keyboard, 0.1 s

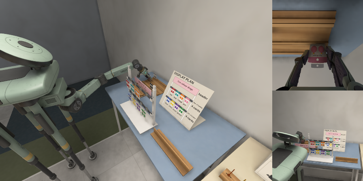R 98 690 1159, 53 80 30, -49 0 87, 51. Base. Camera 747, -4 60 80, 100 7 0

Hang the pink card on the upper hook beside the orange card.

> a1 r8 s1 x6
